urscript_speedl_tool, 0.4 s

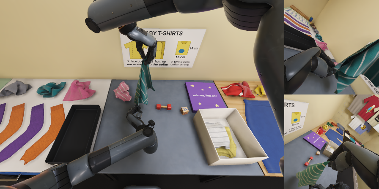R 15 286 453, 1 100 2, 100 -1 -4, 0, tips 17 43 123, 24 53 126, 6 49 125, -13 48 121. L -28 571 406, 21 19 96, 98 0 -21, 0, tips 16 -39 124, 24 -49 124, 6 -48 125, -13 -48 121. Base. Head 0 49. Camera 738, 0 75 66, 100 0 0

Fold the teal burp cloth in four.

speedl(in_tool([-0.021, 0.008, 0.017, -0.03, 0.07, -0.51]), a=5) # right
rq_move(255) # right
set_thumb([0.000, 0.000, 0.000]) # right
set_index([0.000, 0.000, 0.000]) # right
set_middle([0.000, 0.000, 0.000]) # right
set_ring([0.000, 0.000, 0.000]) # right
speedl(in_tool([0.001, -0.031, -0.034, -0.45, -0.05, 0.10]), a=5) # left
rq_move(255) # left
set_thumb([0.000, 0.000, 0.000]) # left
set_index([0.000, 0.000, 0.000]) # left
set_middle([0.000, 0.000, 0.000]) # left
set_ring([0.000, 0.000, 0.000]) # left
set_base([0.000, 0.000, 0.000])
set_head([0.00, 0.00])
